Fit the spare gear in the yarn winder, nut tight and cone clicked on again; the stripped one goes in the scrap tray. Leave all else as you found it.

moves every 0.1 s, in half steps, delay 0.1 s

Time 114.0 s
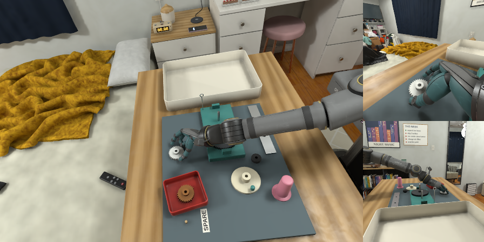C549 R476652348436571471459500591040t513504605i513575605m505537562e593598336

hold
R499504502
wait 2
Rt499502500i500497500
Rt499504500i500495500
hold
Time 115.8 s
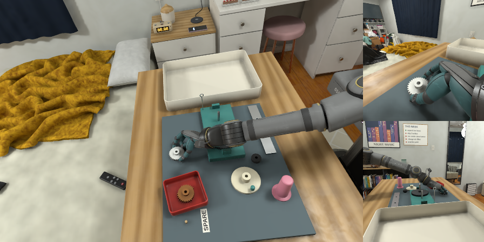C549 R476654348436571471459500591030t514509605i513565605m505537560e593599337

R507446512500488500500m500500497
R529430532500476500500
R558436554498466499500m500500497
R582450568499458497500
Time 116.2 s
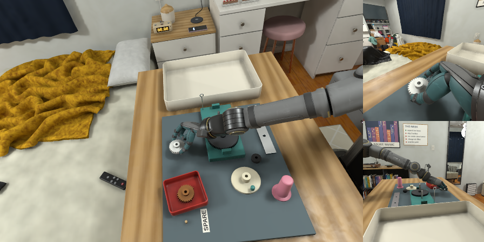C549 R478645352438571466451500587029t513510605i512565605m505537557e593588336

R596456565500452500500e504302681
R599454564502448501500i502482496m500500498
R602456567499448502500
R601458573497450501500
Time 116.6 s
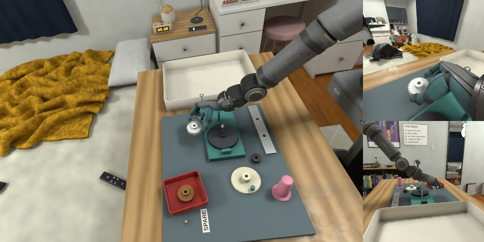C549 R495638363449571451430500572029t513510605i512565605m505537555e593555361

R597464575497452501500m500501499
R578484563498458499500
R557508548499468497500
R531518528499480497500
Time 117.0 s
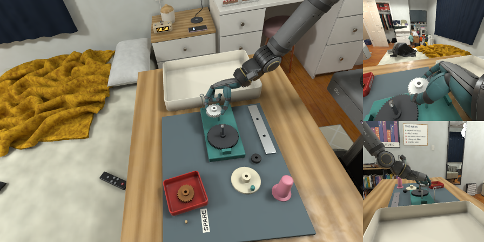C549 R511632374464571439414499551029t513509605i512565605m505538553e601544387

hold
R506510506
hold
R501506503
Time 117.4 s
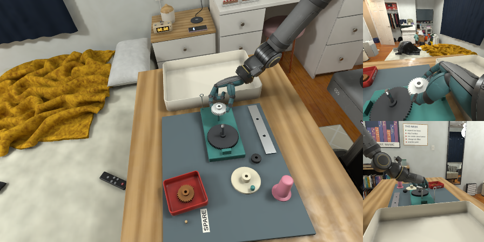C549 R514634376468571437411500545029t513509605i512565605m505538553e603544394

hold
hold
hold
R499508502501500503500
R498512503501500506500
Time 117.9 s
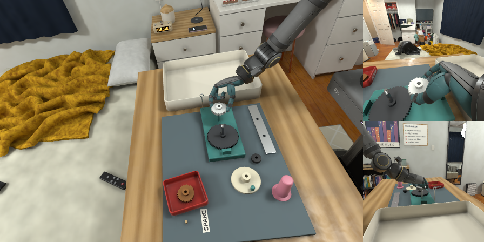C549 R514634376468571437411500545029t513509605i512565605m505538553e603544394

R496516502e492504490
R497516501
R499516502
R500514500
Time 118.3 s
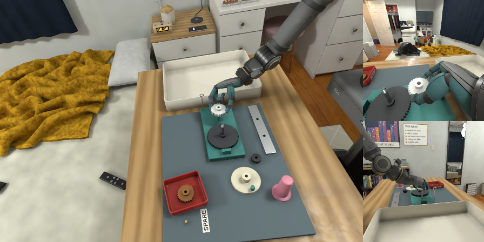C549 R513636377467570437411498545029t513509605i512565605m505538553e601545393

hold
R500508500
hold
hold
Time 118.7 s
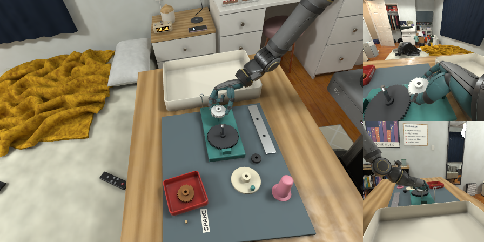C549 R513638377466570437411498545029t513509605i512565605m505538553e600546393

hold
R499510502
R499516502
R500522500
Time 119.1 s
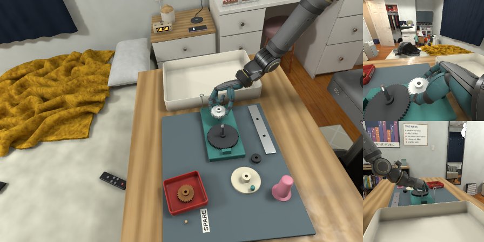C549 R513638377466570437411498545029t513509605i512565605m505538553e600546393

R500520500
R500516500
hold
hold
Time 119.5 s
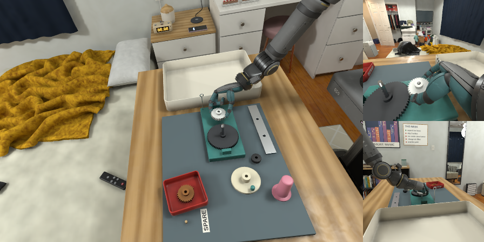C549 R513641377466570437411498545029t513509605i512565605m505538553e598548393

hold
R500512500
R500524500
R500532500
R500534500
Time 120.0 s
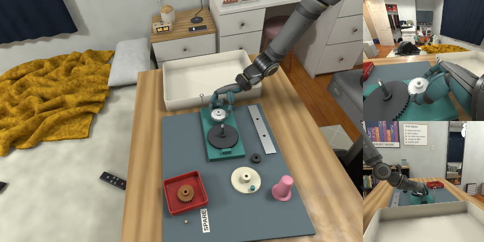C549 R513643377466570437411498545029t513509605i512565605m505538553e597549393

R499528502
R500524500
hold
R500510500
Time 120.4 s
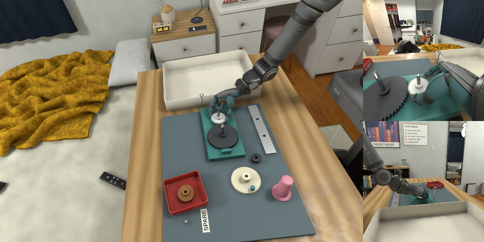C549 R513647377466570437411498545029t513509605i512565605m505538553e594552394

hold
hold
hold
Rt499509499i501491499
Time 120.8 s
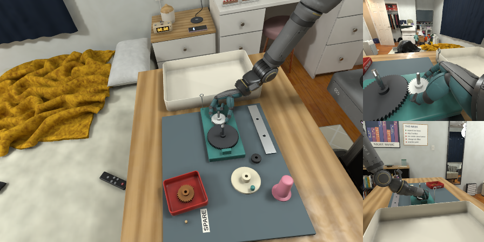C549 R513648377467570437411498545029t514509605i512565605m505538553e594553394

Rt499500500i500500501
Rt500499500i500501500
Rt500498500i500501500
Rt500498500i500501499
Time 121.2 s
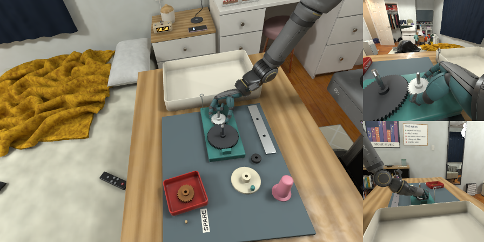C549 R513648377467570437411498545032t514508605i512567606m505538553e594553394

Rt499497500i500502500
Rt499493500i500509500m500499503
Rt498492500i500509500m500499506
Rt498493499i501508499m500499506
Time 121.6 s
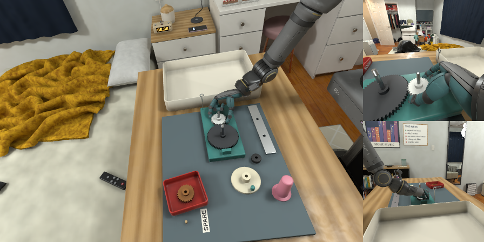C549 R513648377467570437411498545038t514504605i512572606m505537555e594553394

Rt497495499i500502500m500500505
R500490500502500501500m500500504
R500468500504498501500t497499499i500499500
R504444498511494498500t499501500
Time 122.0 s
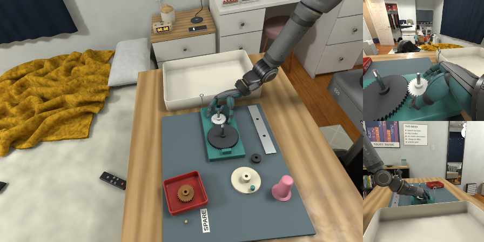C549 R513647377466571438411498545045t512498604i512576605m505536561e594553393

R512430496521486495500t501505500
R528436490532480492500
R546454485537476491500
R563478478538474490500
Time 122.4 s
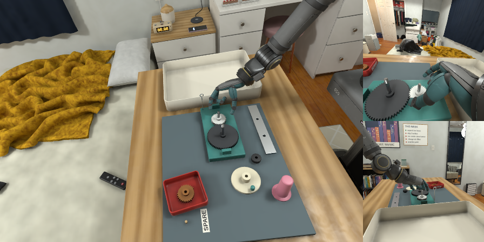C549 R516636376473579445407495538041t512502604i513575605m505536562e602544391

R572498476538474490500
R576512474538474490500
R577518472539474492500
R577522472537476491500
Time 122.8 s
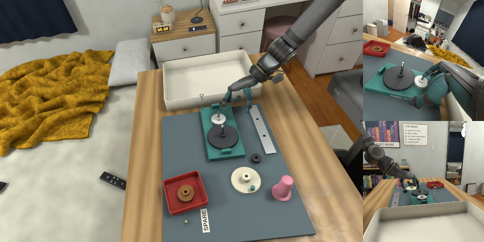C549 R529636373485591462403493522040t513503604i513575605m505536562e610537386

R577522472538476490500
R573530474538476490500
R567540475538474490500
R552550480536476490500
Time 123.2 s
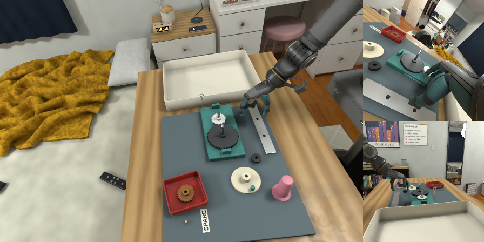C549 R542639369494598482400495506040t513503604i513575605m505536562e616533379

R533552486532480492500
R516544494523486494500
R504528498514492497500
hold
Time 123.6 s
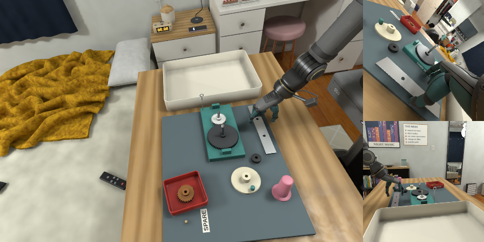C549 R548647367500600499400500494040t513503604i513575605m505536562e615535370

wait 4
Rt500497501i500504501
Rt500492500i500509500
Rt500488500i500512499
Rt500489498
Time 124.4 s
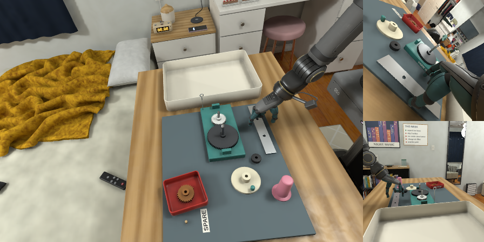C549 R548648367500600500400500493046t513500605i512580606m505536562e614535368

Rt500493499
hold
hold
Ri500501500
Rt500509500i500495501
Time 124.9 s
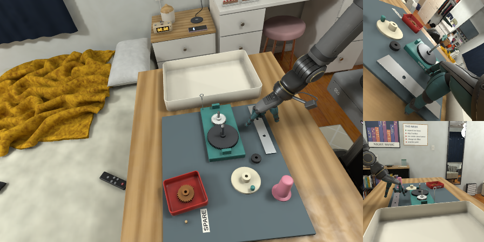C549 R548648367500600500400500493061t512489603i512588604m505536562e614535368

Rt500512497i500490498
Rt500512494i500488494
Rt500512488i500490490
Rt500510489i500491487
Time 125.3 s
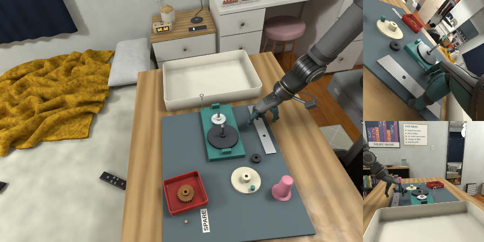C549 R548648367500600500400500493044t513501601i512577604m505536562e614535368

Rt500509498i501493499
Rt500500498i500500498
Rt500501498i500499498
Rt500510496i501489495m500500499
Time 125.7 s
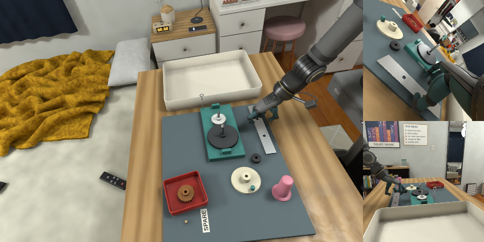C549 R548648367500600500400500493029t513511594i513569596m505536562e614535368

Rt500500498i500501498m500500501
Rt500502499i500498498m500500501
Rt500495500i499505499m500500501
hold
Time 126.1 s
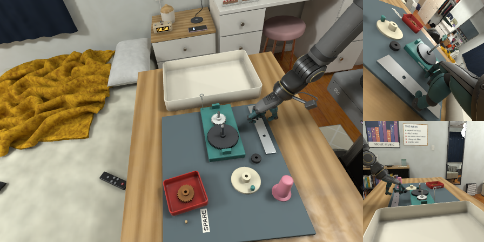C549 R548648367500600500400500493026t513513591i513567592m505536562e614535368

Ri500502500
R500512500
R500526500
R500538500
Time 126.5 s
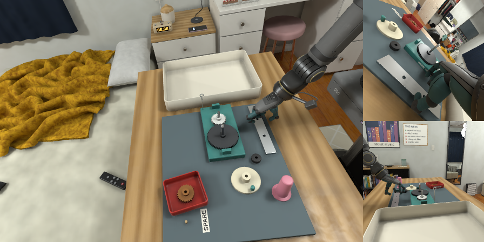C549 R548648367500600500400500493029t513511591i513568591m505536563e614535368

R500542500
R500538500
R500534500
R499526502
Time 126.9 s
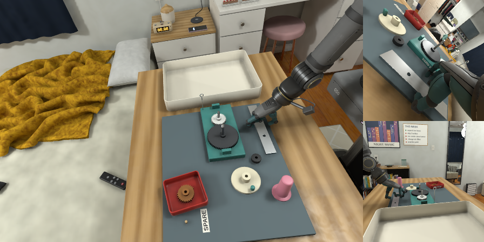C549 R548654367500600500400500493029t513510591i513568591m505536563e609539366

R499518502
hold
hold
hold
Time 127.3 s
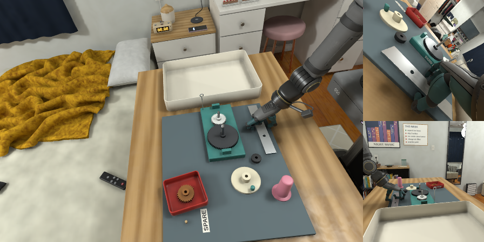C549 R548657367500600500400500494029t513510591i513568591m505536563e606541365

hold
Rt501506499i500495500
hold
Rt501506500
Ri500495500
Ri501495500
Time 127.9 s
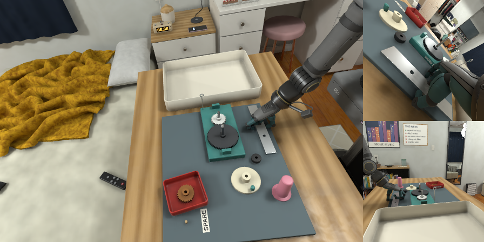C549 R547657367500600500400500494022t514516590i513565591m505536563e606541365

Rt500501500
Rt499496500i500495500
Ri500495501
hold
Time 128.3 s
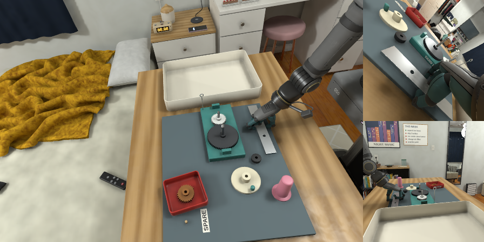C549 R548657367500600500400500494020t513516590i514561591m505536563e606541365

Ri501495500
Rt500499500i501495500
Rt500502499i500498499
Rt501507499i501495498m500500498
Rt501511498i501491496m500500497
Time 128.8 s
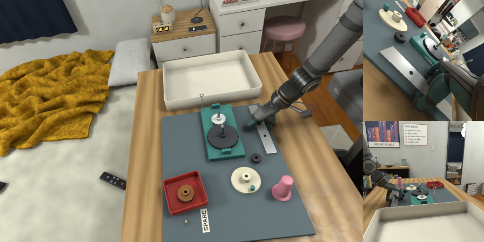C549 R548657367500600500400500494021t513513590i514557591m505536563e606541365

R497490501t501511498i502490496
R493462500t501512497i502489496m500500497
R471436500i502488496m500500497
R438424499i502487495
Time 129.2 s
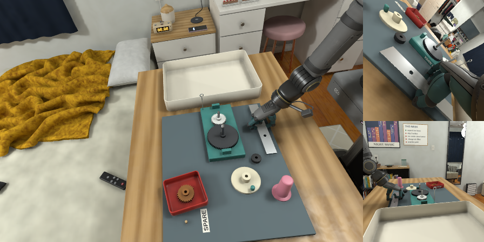C549 R547655367500600500400500493017t514517591i515557591m505536560e608540366

R407424498m500500497
R389426500
R384426501
R384428501m500500498
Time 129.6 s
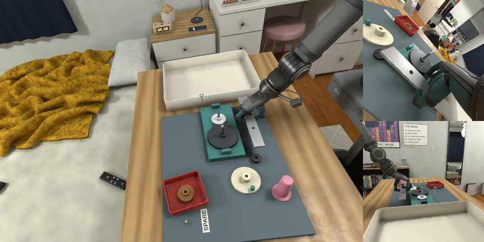C549 R535642366500600500400500493017t514518591i514557592m505537556e610537373

R397446498
R422474498
R452498499m500501498
R476508500
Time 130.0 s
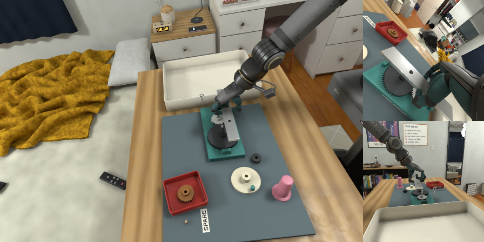C549 R517632366500600500400500494017t514518591i514557592m505537554e605540380

hold
hold
hold
R500502500
hold
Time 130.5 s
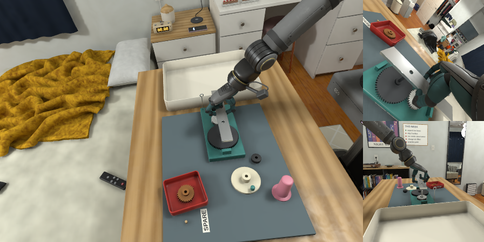C549 R514633366500600500400500493017t514518591i514557592m505538553e603542380

hold
R497504501497500501500
R496506502497498501500
R496510502
R499512502
R500512500
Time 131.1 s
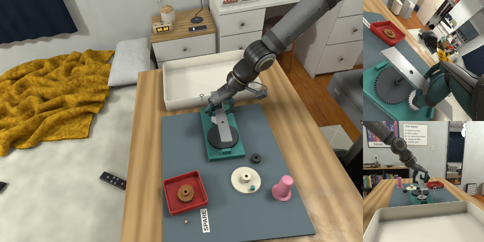C549 R513634366500600499400500493017t514518591i514557592m505538553e602542382

R500510500
R500508500
hold
hold
